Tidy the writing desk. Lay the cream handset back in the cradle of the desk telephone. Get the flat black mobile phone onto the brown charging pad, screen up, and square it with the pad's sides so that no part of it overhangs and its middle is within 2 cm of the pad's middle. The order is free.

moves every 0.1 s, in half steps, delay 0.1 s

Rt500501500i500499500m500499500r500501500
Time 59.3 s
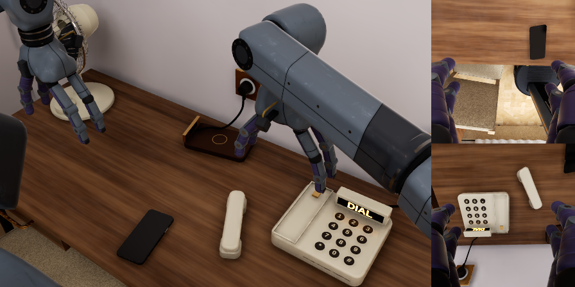C540 R527647414500600500419500559151t522413676i522587676m478587676r478413676e568597315 L415639445500600500581500441152t522588676i522412676m478412676r478588676e332585379

R496506503500498500500t500509500i500491500m500491500r500509500
R489518506500494500500t500512500i500488500m500488500r500512500
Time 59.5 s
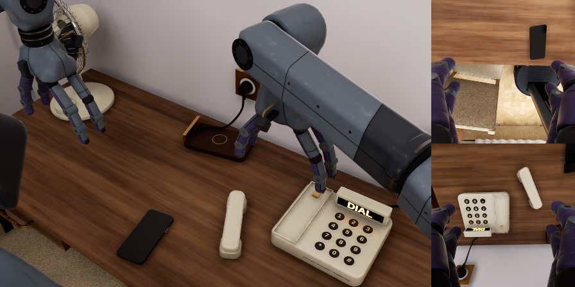C540 R527647414500600500419500559151t522413676i522586676m478586676r478414676e568597315 L415639445500600500581500441152t522588676i522412676m478412676r478588676e332585380

R474540515500486500500t500511500i500489500m500489500r500511500
R460560526500478500500t500508499i500490499m500490499r500510499
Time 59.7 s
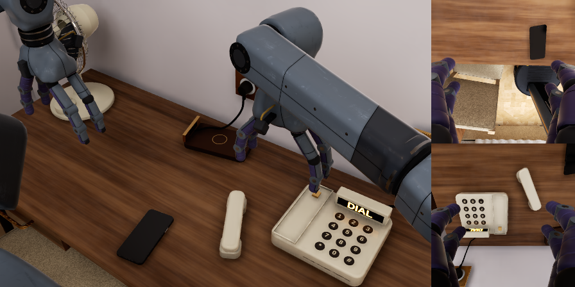C540 R526650415500600500417500556135t522423676i522577676m478577676r478423676e568598316 L415639445500600500581500441152t522588676i522412676m478412676r478588676e332585380

R449580532500470500500t500505500i500489500m500489500r500511500
R442592538502466500500t500505500i500489500m500489500r500511500e471532542
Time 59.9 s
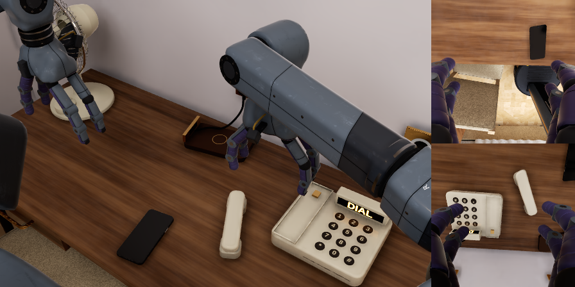C540 R521657418500600499412500548124t522428676i522571676m478571676r478429676e566601319 L415639445500600500581500441152t522588676i522412676m478412676r478588676e332585380

R438598538502466500500t500506500i500488500m500488500r500512500
R440600536502466500500t500508500i500490500m500490500r500510500
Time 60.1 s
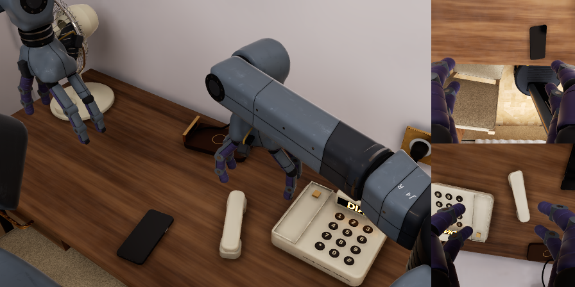C540 R514668423500600499407500536115t522430676i522564676m478564676r478436676e563604324 L415640445500600500581500441152t522588676i522412676m478412676r478588676e332585380

R451592530502472500500t500508500i500496500m500496500r500504500
R464578523502478500500t500509500i500497500m500497500r500503500e473530528
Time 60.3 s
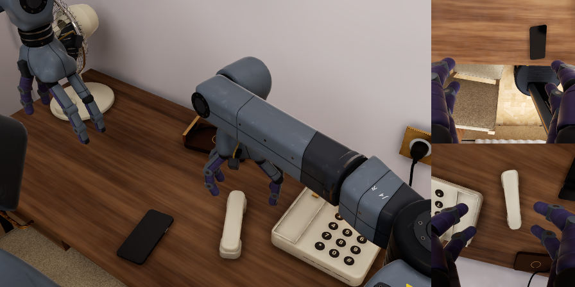C540 R507679427500600499403500524103t522436676i522558676m478558676r478442676e559609330 L415639445500600500581500441152t522588676i522412676m478412676r478588676e332585380

R476556515502486502500t500500501i500494500m500494500r500506500
R487534509502492502500t500511500i500476498m500476498r500524498
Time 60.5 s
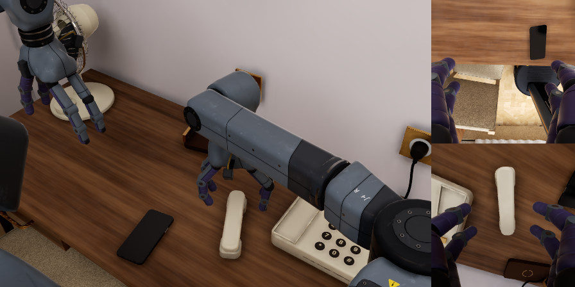C540 R504687429500600499401501516097t522441676i522557676m478557676r478443676e555613333 L415640445500600500581500441152t522588676i522412676m478412676r478588676e332585380

R496516503t500503500i500501500m500500499r500499500
Ri500506500m500506500r500494500
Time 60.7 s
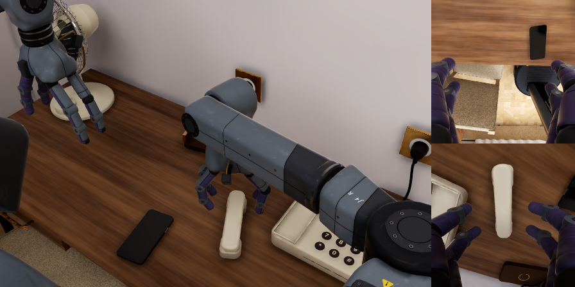C540 R503690430500600500401500514081t522444677i522545675m478545675r478455675e554615334 L415639445500600500581500441152t522588676i522412676m478412676r478588676e332585380

R500500500
hold
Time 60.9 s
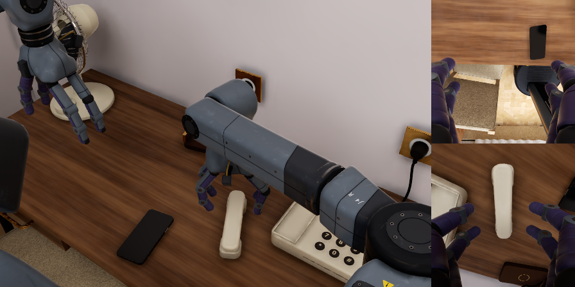C540 R503690430500600500401500514090t522444676i522553676m478553676r478447676e554615334 L415639445500600500581500441152t522588676i522412676m478412676r478588676e332585380

Ri500499500m500499500r500501500
R500506500t500509500i500490500m500490500r500510500
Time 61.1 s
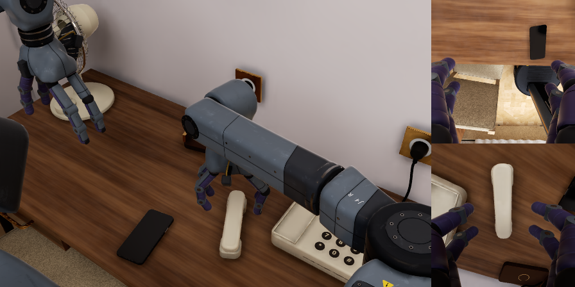C540 R503690430500600500401500514092t522444676i522555676m478555676r478445676e554615334 L415639445500600500581500441152t522588676i522412676m478412676r478588676e332585380

R500516500t500512500i500488500m500488500r500512500
R500532498t500511500i500488500m500488500r500512500
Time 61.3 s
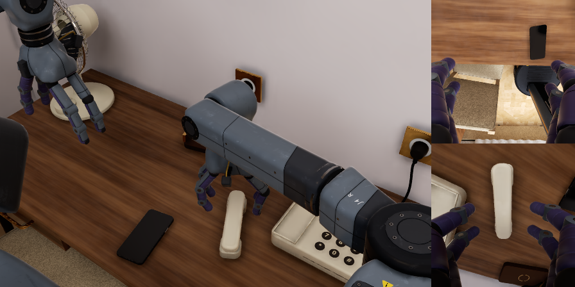C540 R503691430500600500401500514083t522448676i522550676m478550676r478450676e554616334 L415639445500600500581500441152t522588676i522412676m478412676r478588676e332585380

R500546498t500501500i500498500m500498500r500502500
R500554500t500505499i500491499m500491499r500509499
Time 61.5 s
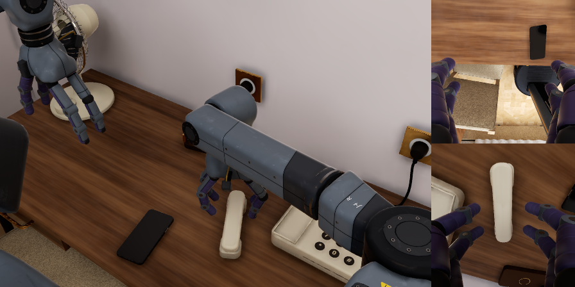C540 R503695430500600500401500514069t522455676i522543676m478543676r478457676e554617334 L415639445500600500581500441152t522588676i522412676m478412676r478588676e332585380

R500550500t500505500i500496500m500496500r500504500
R498540498t500512500i500488500m500488500r500512500e496512501
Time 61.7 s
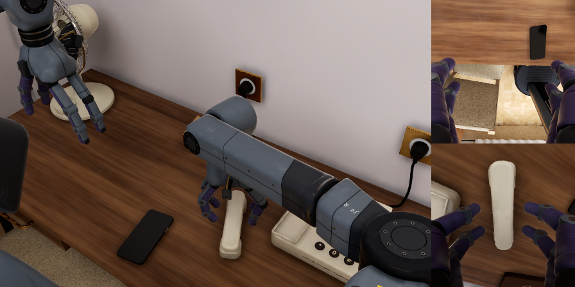C540 R503701430500600500401500514065t522456676i522541676m478541676r478459676e553620335 L415639445500600500581500441152t522588676i522412676m478412676r478588676e332585380

R500524498t500512500i500489500m500489500r500511500
R500512500t500512500i500488500m500488500r500512500
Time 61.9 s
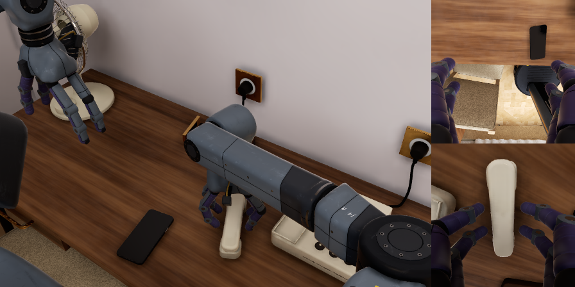C540 R502705430500600500401500514053t522463676i522536676m478536676r478464676e553622335 L415639445500600500581500441152t522588676i522412676m478412676r478588676e332584380

Rt500512500i500488500m500488500r500512500
Rt500506500i500496500m500496500r500504500
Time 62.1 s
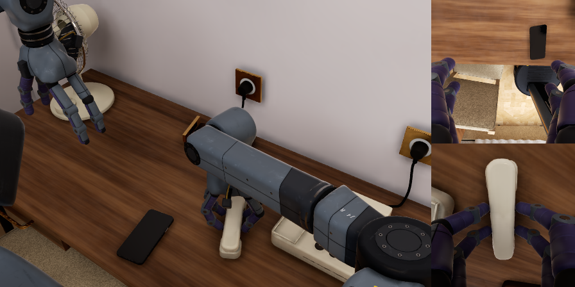C540 R503706430500600500401500514038t522471676i522528676m478529676r478471676e553622335 L415640445500600500581500441152t522588676i522412676m478412676r478588676e332584380

Rt500505498i500492497m500492497r500508497
Rt500510495i500483493m500483493r500517493
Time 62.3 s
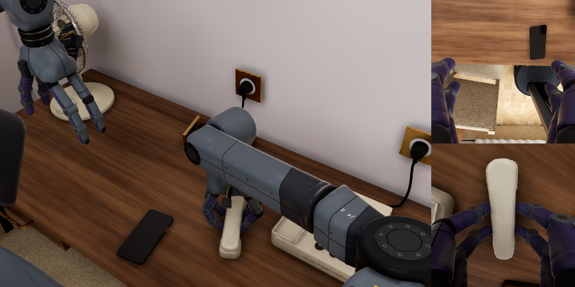C540 R503706430500600500401500514037t522472677i522528677m478528677r478472677e553622335 L415639445500600500581500441152t522588676i522412676m478412676r478588676e332584380

Rt500514494i500478491m500478491r500522491
Ri500480493m500479493
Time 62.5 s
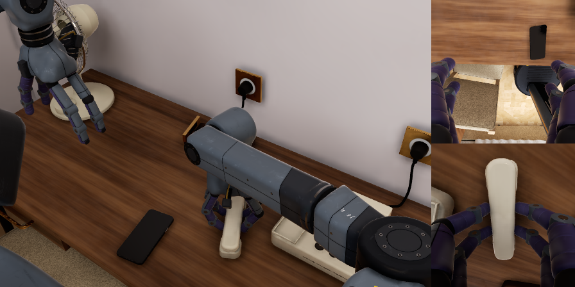C540 R503706430500600500401500514035t522472676i522526675m478527675r478473675e553622335 L415639445500600500581500441152t522588676i522412676m478412676r478588676e332584380

Rm500480493r500521493
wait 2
R500496500
hold
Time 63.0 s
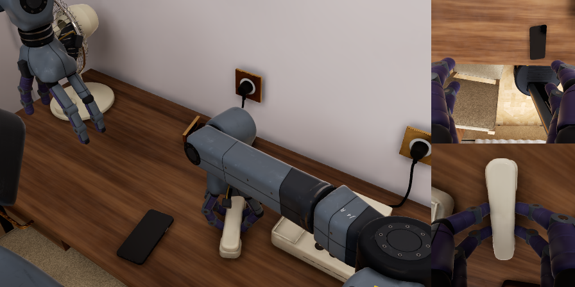C540 R503706430500600500401500514034t522473675i522526675m478526675r478473675e553622335 L415639445500600500581500441152t522588676i522412676m478412676r478588676e332584380

hold
hold
R502492498
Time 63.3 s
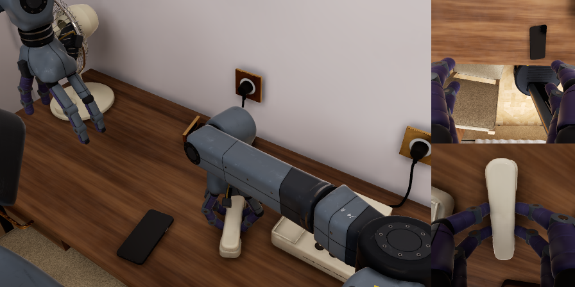C540 R503706430500600500401500514034t522473675i522526675m478526675r478473675e553622335 L415639445500600500581500441152t522588676i522412676m478412676r478588676e332584380

R504484499
R512468500500504500500
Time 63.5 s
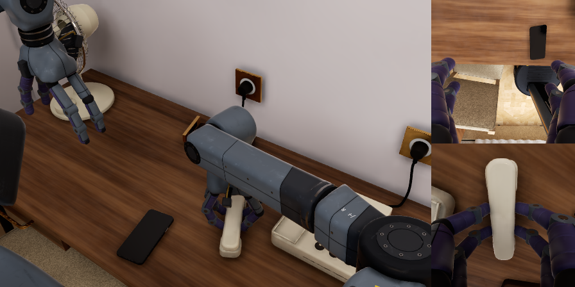C540 R503705430500600500401500514034t522473675i522526675m478526675r478473675e553622335 L415639445500600500581500441152t522588676i522412676m478412676r478588676e332584380

R525454501500510500500
R545442504500516500500
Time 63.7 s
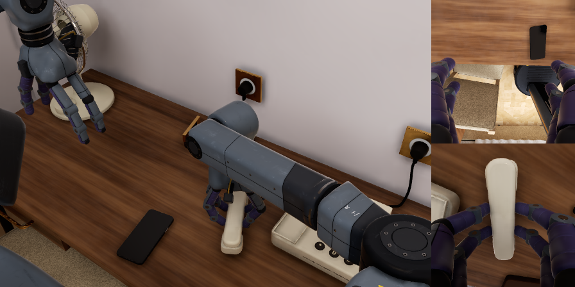C540 R504701430500600500401500517034t522473675i522526675m478526675r478473675e554621334 L415639445500600500581500441152t522588676i522412676m478412676r478588676e332584380

R566438504500522500500
R587444506500530500500e525472479
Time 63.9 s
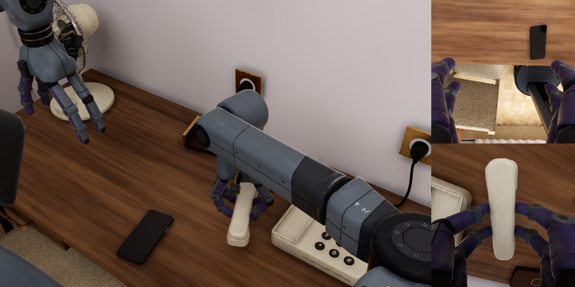C540 R510694430500600501403500523034t522473675i522526675m478526675r478473675e556619333 L415639445500600500581500441152t522588676i522412676m478412676r478588676e332584380

R601456505498534500500e524476477
R605476506498534500500e521488480
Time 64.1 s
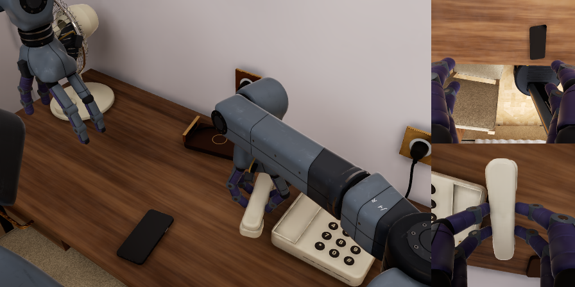C540 R520689431500600500406500535034t522473675i522526675m478526675r478473675e559616330 L415639445500600500581500441152t522588676i522412676m478412676r478588676e332584380

R599494506500534500500e517498483
R580508505500528500500e512504488
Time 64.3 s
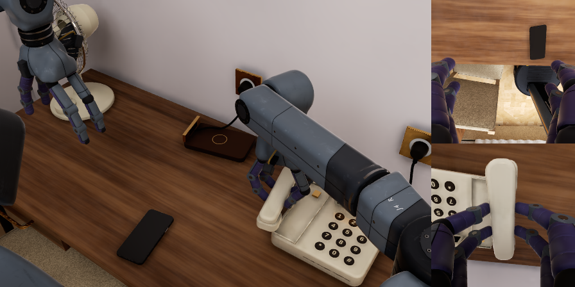C540 R532687431499600500412500547034t522473675i522526675m478526675r478473675e561614328 L415639445500600500581500441152t522588676i522412676m478412676r478588676e332584379

R560512505500520500500
R537514501500512498500
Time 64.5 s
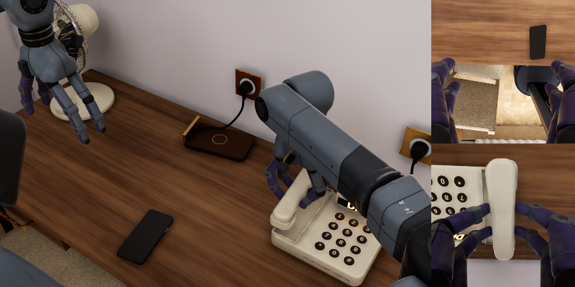C540 R540688432499600500417499556034t522473675i522526675m478526675r478473675e562614326 L415639445500600500581500441152t522588676i522412676m478412676r478588676e332584379

R516510501500506498500
R504504499
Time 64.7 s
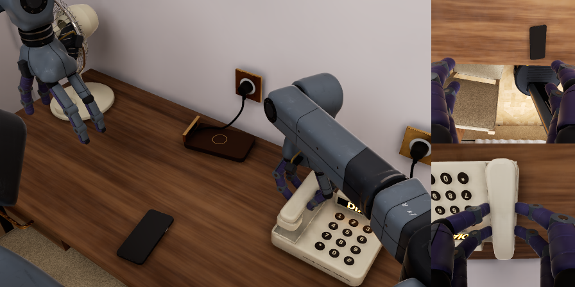C540 R543690432499600500419500559034t522473675i522526675m478526675r478473675e563615326 L415639445500600500581500441152t522588676i522412676m478412676r478588676e332584379

R502500500
R502498500502500500500
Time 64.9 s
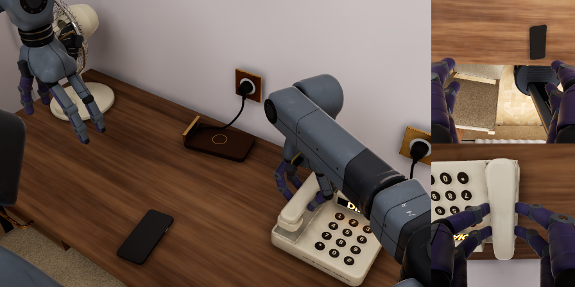C540 R544690432499600500419500559034t522473675i522526675m478526675r478473675e563616326 L415639445500600500581500441152t522588676i522412676m478412676r478588676e332584379

R500498500
hold
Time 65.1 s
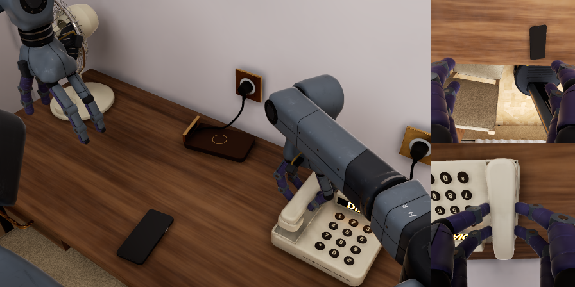C540 R544690432500600500420500559034t522473675i522526675m478526675r478473675e563616325 L415639445500600500581500441152t522588676i522412676m478412676r478588676e332584380

hold
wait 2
R498500500
